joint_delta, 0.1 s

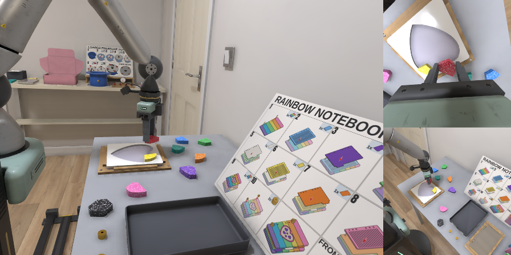R joints 65 23 -20 121 13 37 22, 99 -421 70, 0 0 -100, 90 -43 1, 42. Torso joints 473. Base. Camera -684 -317 349, 91 -29 -29, -28 -96 8

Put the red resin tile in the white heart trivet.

R496497455526524492596493 B500500500
